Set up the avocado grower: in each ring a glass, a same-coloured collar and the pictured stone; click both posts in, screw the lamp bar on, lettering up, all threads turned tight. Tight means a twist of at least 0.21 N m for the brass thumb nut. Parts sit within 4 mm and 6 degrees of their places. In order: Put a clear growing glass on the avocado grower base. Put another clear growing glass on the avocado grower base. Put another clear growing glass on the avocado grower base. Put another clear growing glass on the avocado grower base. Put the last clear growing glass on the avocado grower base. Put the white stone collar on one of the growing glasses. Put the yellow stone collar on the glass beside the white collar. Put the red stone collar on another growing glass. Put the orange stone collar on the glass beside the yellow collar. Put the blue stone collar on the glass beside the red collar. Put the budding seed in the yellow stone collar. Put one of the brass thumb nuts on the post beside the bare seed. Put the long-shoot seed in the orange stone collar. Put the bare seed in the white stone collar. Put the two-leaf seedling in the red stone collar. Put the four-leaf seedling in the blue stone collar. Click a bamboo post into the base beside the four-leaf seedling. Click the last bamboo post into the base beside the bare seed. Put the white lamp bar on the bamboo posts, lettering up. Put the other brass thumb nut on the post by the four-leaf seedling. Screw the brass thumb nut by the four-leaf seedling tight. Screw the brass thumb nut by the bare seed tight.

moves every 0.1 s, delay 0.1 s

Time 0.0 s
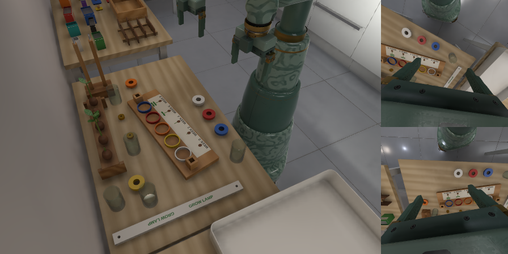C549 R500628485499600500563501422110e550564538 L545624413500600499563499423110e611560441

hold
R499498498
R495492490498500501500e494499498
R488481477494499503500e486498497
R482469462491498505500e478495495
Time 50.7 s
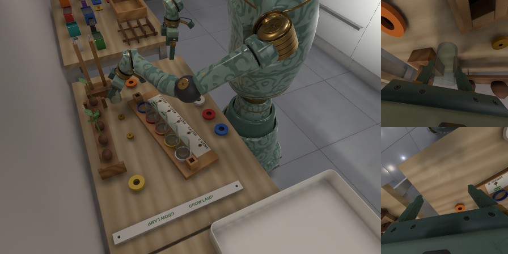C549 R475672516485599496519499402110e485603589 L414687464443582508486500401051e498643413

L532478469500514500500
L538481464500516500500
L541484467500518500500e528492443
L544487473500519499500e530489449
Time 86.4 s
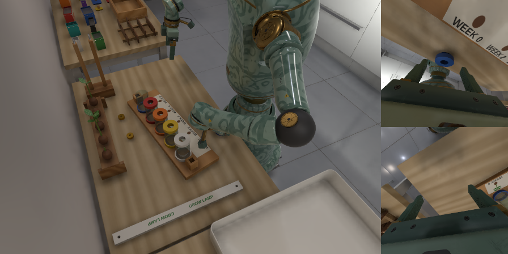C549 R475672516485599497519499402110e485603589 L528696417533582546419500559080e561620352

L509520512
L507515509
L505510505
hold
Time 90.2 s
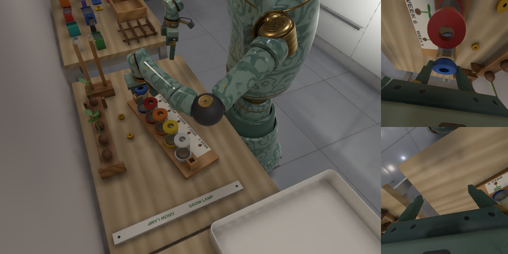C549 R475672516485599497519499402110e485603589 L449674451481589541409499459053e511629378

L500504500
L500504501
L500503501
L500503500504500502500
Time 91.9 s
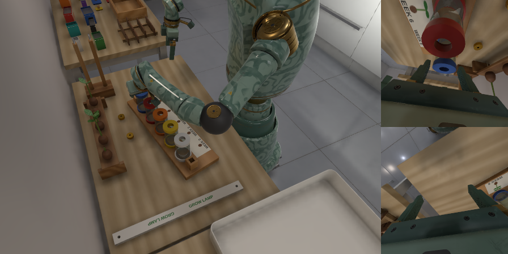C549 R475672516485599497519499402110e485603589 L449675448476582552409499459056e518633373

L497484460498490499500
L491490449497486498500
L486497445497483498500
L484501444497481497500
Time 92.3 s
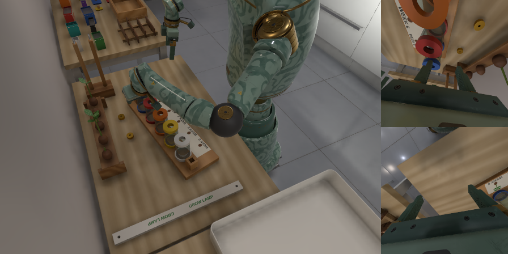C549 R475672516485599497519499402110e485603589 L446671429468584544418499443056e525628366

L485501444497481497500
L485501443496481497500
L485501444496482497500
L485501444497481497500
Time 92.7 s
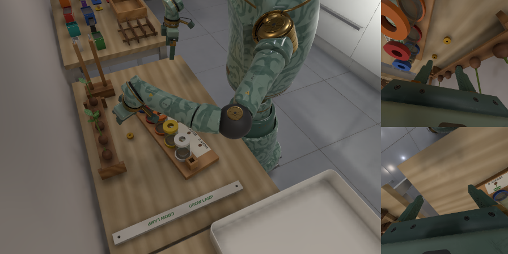C549 R475672516485599497519499402110e485603589 L439671405462587531436500423056e528625363

L485500444498481497500
L486501445498482497500
L487502451497483497500
L489506467498488498500
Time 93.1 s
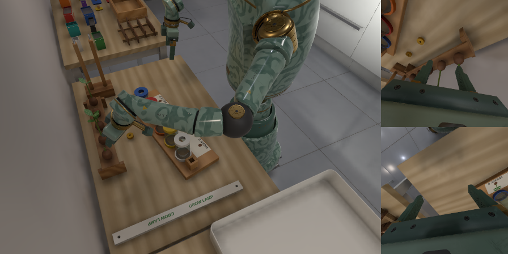C549 R475672516485599497519499402110e485603589 L433672383460590518459500409056e527623363

L491510483499494499500
L495509494
L498503499499499500500
hold
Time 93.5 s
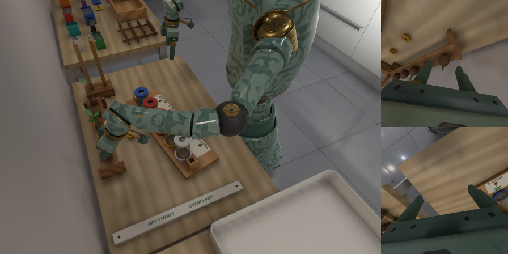C549 R475672516485599497519499402110e485603589 L431675378460590515464500407056e525624365

hold
hold
hold
L497508502
L493516503
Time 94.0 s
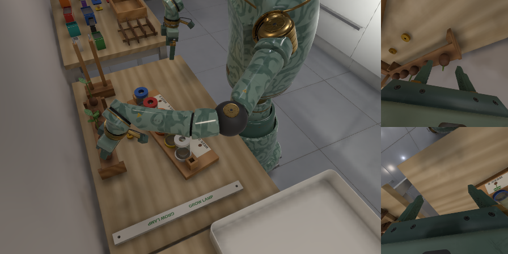C549 R475672516485599497519499402110e485603589 L431675378460590515464500407056e524625366

L490524504
L489525504
L492519504
L496511502
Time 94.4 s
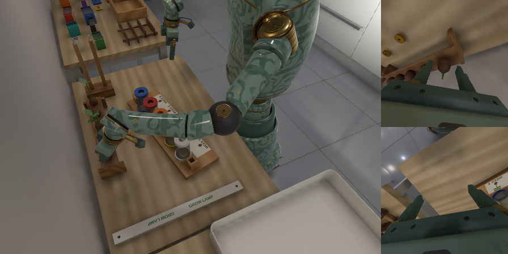C549 R475672516485599497519499402110e485603589 L426685380460591515464500407056e520629370

L499504501
hold
hold
L500499500500500500497
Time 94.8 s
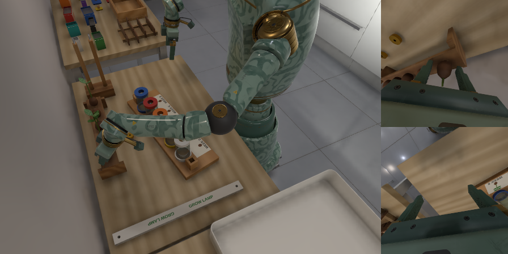C549 R475672516485599497519499402110e485603589 L426687380460590515464500407056e519630371

hold
L501499500500500500497
hold
L501500500500500500497
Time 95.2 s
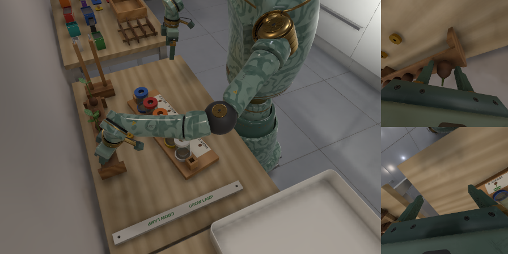C549 R475672516485599497519499402110e485603589 L426687380460591515464500407050e519630371

hold
L500500501500500500497
Le499496499
L500499500500500500497
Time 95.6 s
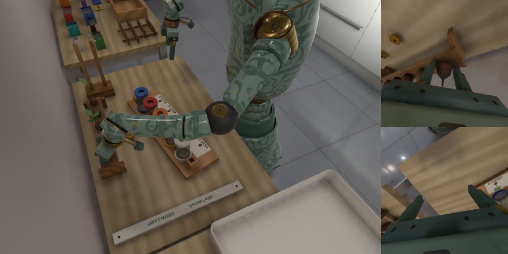C549 R475672516485599497519499402110e485603589 L426687380460591515464500407044e519629371

hold
L501499500500500500497
hold
L501499500500500500497
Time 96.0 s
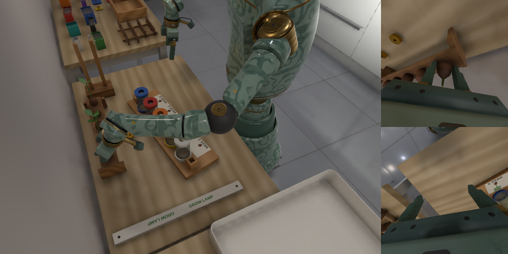C549 R475672516485599497519499402110e485603589 L426687380460591515464500407038e519629371

hold
L500500500500500500497
hold
L500498500500500500497
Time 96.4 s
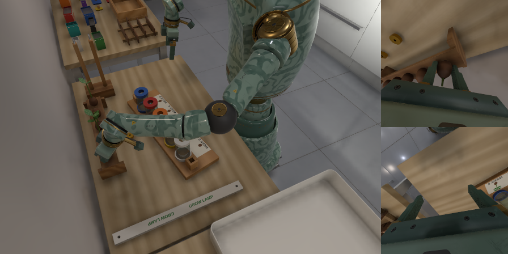C549 R475672516485599497519499402110e485603589 L426687380460591515464500407035e519629371

L501491500500500500497
L502482500500500500497
L506472502500502500500
L513467506500504500497
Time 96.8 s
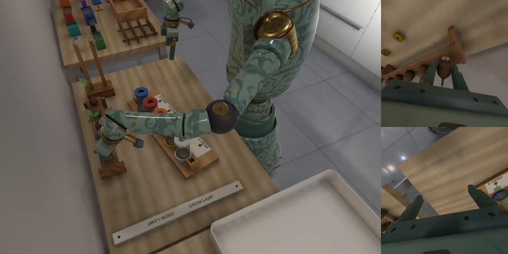C549 R475672516485599497519499402110e485603589 L427681381461591515463500407035e520626369

L528472513500507500500
L542481519500511500500
L549486521500513500500
L550488522501514500500
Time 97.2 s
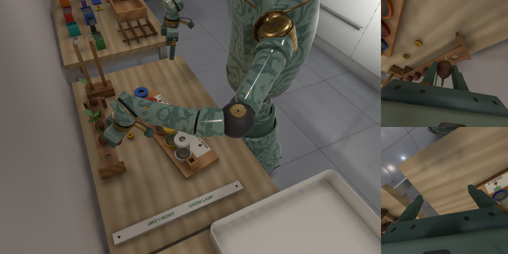C549 R475672516485599497519499402110e485603589 L441671387462590520451498413035e533622360

L550488523501514499500
L550489523500514499500
L550488522500514499500
L550488522501514499500
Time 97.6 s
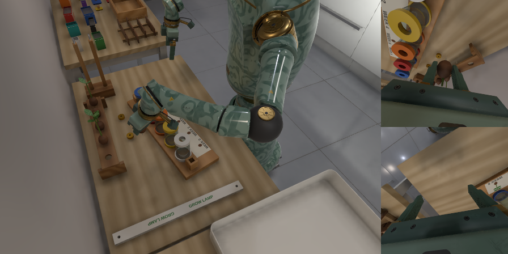C549 R475672516486599497519499402110e485603589 L462666396467591526435498424035e547617354

L548489521501514499500
L544491520501513499500
L531499514501509499500
L518507508500505499500
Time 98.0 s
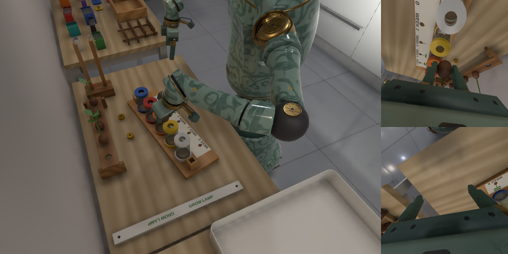C549 R475672516485599497519499402110e485603589 L479663404472591532423499436035e557612352

L507508504
L503503501501501500500
hold
hold
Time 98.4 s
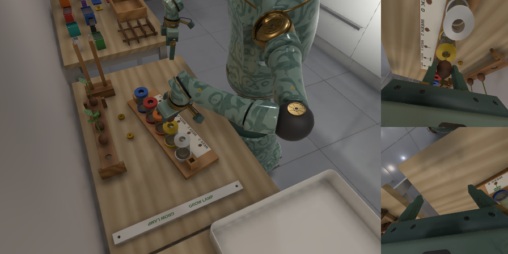C549 R475672516485599497519499402110e485603589 L481665404473591533422499437035e559612351

L500506500
L499513500
L500516500
L501516500
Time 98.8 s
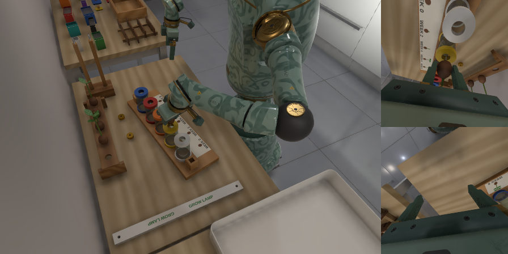C549 R475672516485599497519499402110e485603589 L480670404473591533422500437035e558613352

L501511500
L500506500
L500503500
L500502500499500500511
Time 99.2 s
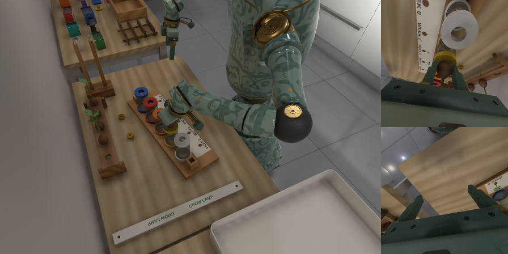C549 R475672516485599497519499402110e485603589 L480673404473590533422500437035e558614352

L501501500
hold
hold
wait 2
L502492498
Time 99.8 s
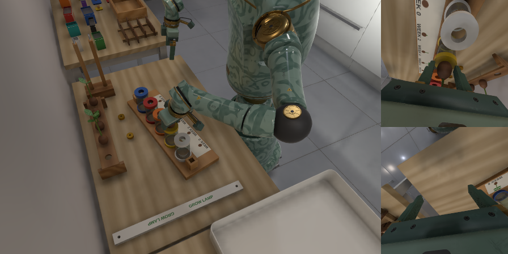C549 R475672516485599497519499402110e485603589 L481674404473591532422499437046e558614352

L505484494
L507474491
L505469491499499499504
L490469497497495497500
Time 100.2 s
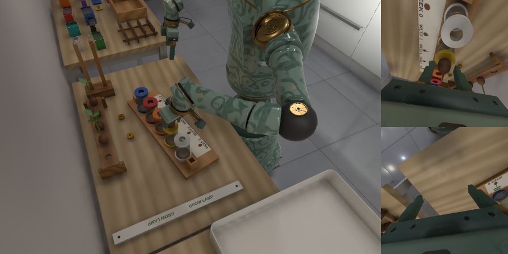C549 R475672516485599497519499402110e485603589 L483666402473591532422499437047e562610351

L474474505495491495500
L461489511493488493500e445513510
L458506513492487492500
L459519513492487492500
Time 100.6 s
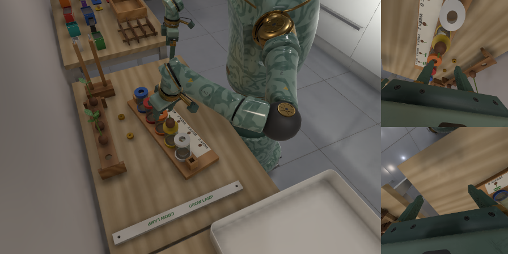C549 R475672516485599497519499402110e485603589 L471658404477595522431500427050e542615355

L461528512493487492500
L463533511493487492500
L465536511494488492500
L467538511495488493500
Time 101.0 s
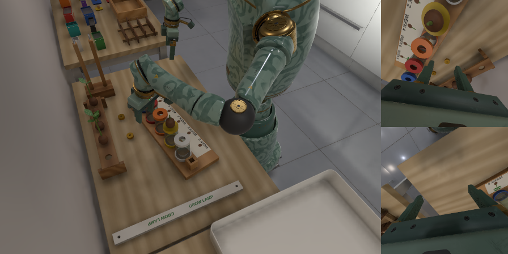C549 R475672516485599497519499402110e485603589 L455670409486599509446500416050e521621367

L468539511495488493500
L470538511496489493500
L473536510496491494500
L483529506498494496500
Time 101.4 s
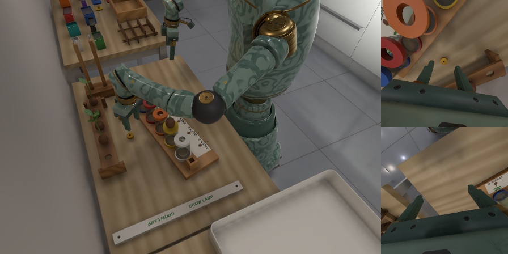C549 R475672516485599497519499402110e485603589 L442685413497600502460500408050e507627382

L492521503499497498500
L498512500
hold
hold
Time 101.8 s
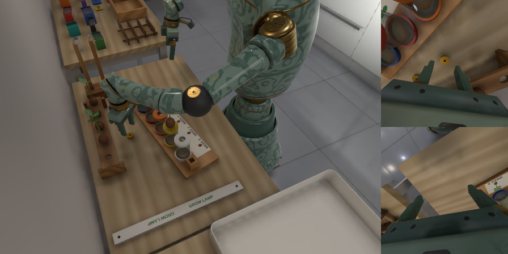C549 R475672516485599497519499402110e485603589 L438693415500600500464500407050e504629387

hold
L500508500
L500516500
L501523500
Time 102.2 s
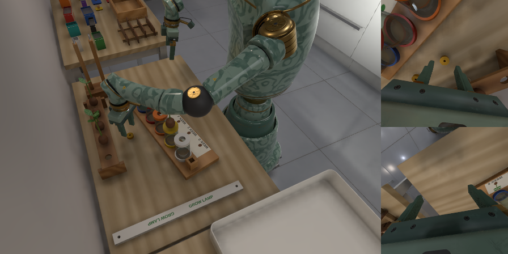C549 R475672516485599497519499402110e485603589 L438695414500600500464500407050e504631388

L501524500
L501518500
L500510500
L500504500
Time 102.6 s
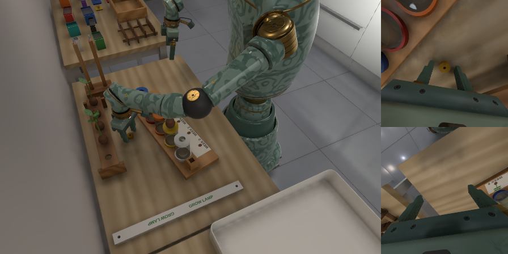C549 R475672516485599497519499402110e485603589 L438704414500600500464500407050e505635390

hold
hold
L500499500500500500469
hold
